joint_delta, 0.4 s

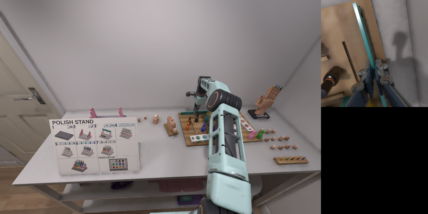R joints 20 74 21 40 -21 63 -99, 730 -161 40, 10 0 -99, 99 4 10, 5. Torso joints 417. Base. Head -2 40. Camera 5 132 713, 76 -3 -65, -3 -100 0

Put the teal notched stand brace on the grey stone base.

R495437509535501536520495 B500500500
